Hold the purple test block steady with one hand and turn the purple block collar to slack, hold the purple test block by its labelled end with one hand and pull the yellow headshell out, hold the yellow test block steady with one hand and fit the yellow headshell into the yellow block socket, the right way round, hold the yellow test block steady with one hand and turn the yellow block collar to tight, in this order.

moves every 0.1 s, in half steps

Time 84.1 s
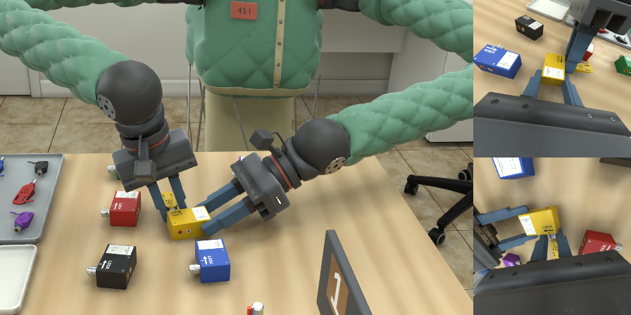C528 R481633444534593511411536472018e381567532 L490633439417549474470500595040e641587523

R502496501520500431500
R502496501516500446500
R504496501511500466500
R501496502505502483500
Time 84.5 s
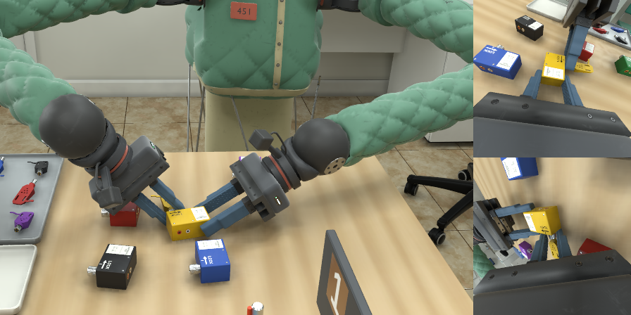C528 R481633443562576520428565477018e374583537 L490633439417549474470500595040e641587523

hold
R501496502501500498500
hold
hold
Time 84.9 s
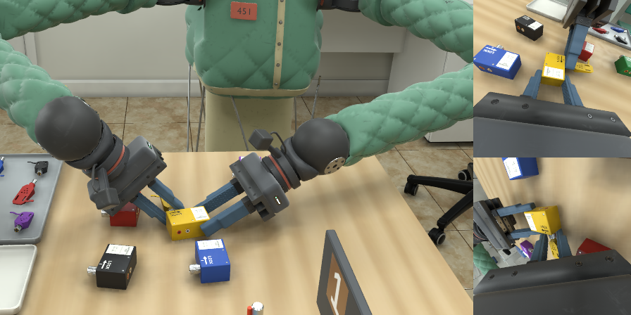C528 R481633444564575520429567478018e373584537 L490633439417549474470500595040e641587522

R501496502499500504482
R501496502497500510500
R501496502492500523500 L501496502
R501498502488500538500
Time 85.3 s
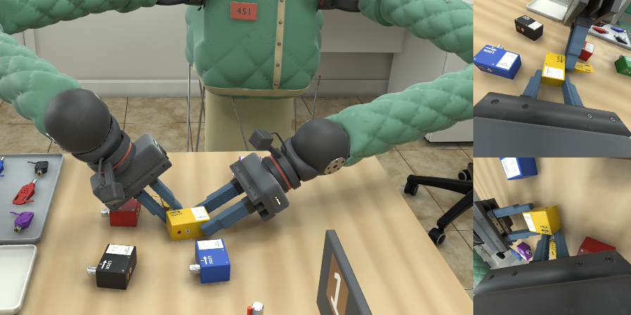C528 R480633444555582517422558475012e374581536 L490633439417549474470500596040e641588523

R501498502483500558500
R502498501477500573500e564408459
R502498501475500580500
R500496500475500578500 L499498502
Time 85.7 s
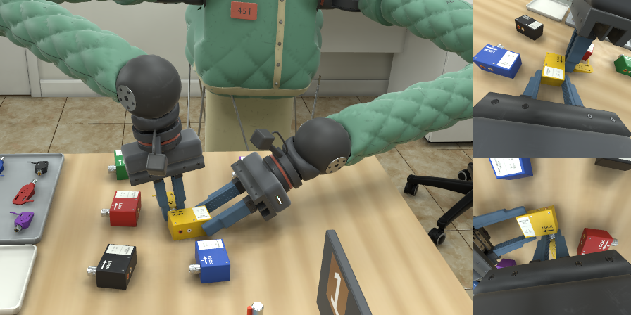C528 R480633444507600502405508470012e384563531 L491633439417550474470500596040e641587523

R500496500479500565500 L498498501
R498496499485500548500
R498496501490500530500
R499496502494500517500
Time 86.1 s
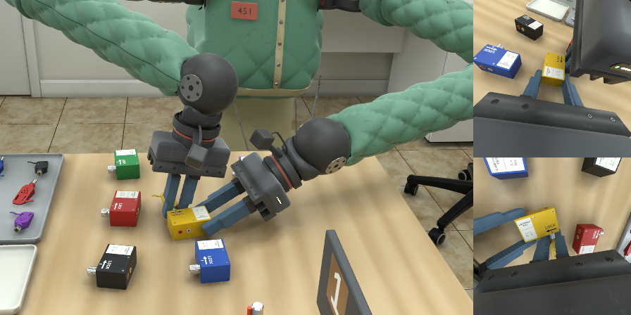C528 R480633443478597493407477471012e396551526 L490633439417550474470500596040e641587522

hold
L498498501
hold
hold
R503496503501500496510 L499498502
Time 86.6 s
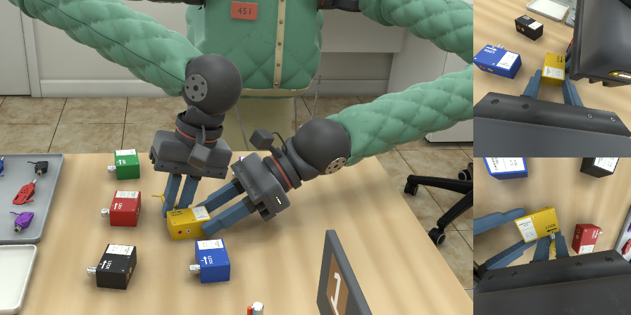C528 R480633443475597492408474471012e397551525 L490633439417550474471500596040e641587523

R503496503504500491506
R503496503508500477500
R503496503512500462500e466542510
R499498502517500442500
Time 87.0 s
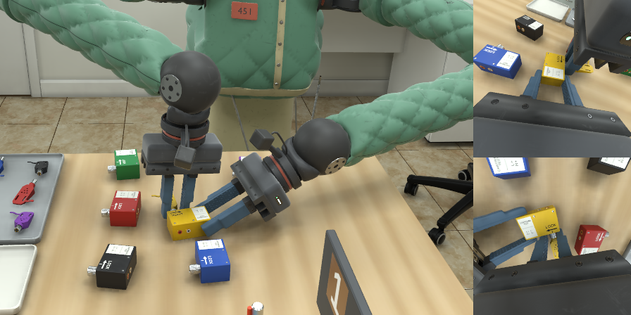C528 R480633444495600499405494470018e391555527 L490633439417549474470500595040e641587522

R501498502521500429500
R499498502525502420500
R502496501525502420500
R502496501520500433500
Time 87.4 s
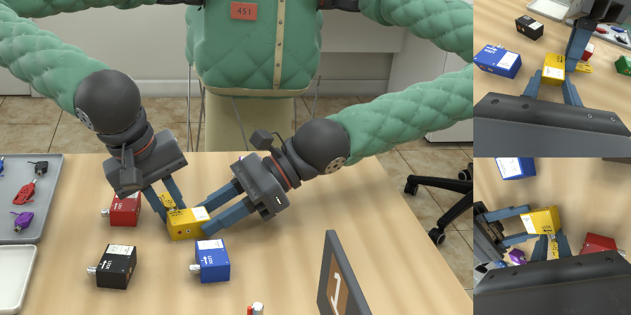C528 R481633444540591513413542473018e378572534 L490633439417550474470500595040e641587523

R501496502516500446500
R503496503509500465500
R503496503505500483500
R501496502502500492500
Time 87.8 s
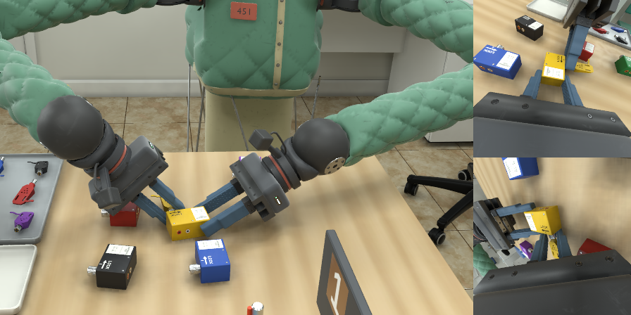C528 R481633444563575520428566477018e373584537 L490633439417549474470500595040e641587523

hold
hold
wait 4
R506498502
hold
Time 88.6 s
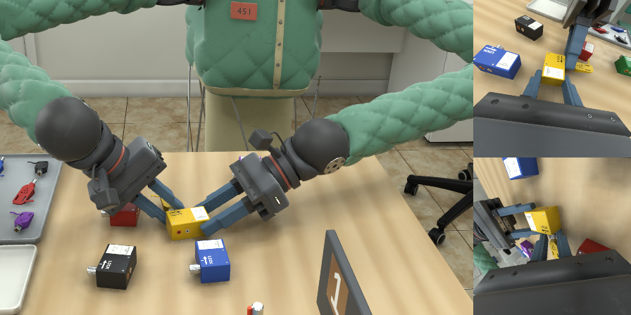C528 R481633444564574520429567478018e373584537 L490633439417550474470500595040e641587522

hold
hold
R501496502499500504482e516494486
R501496502497500510500 Le487514495
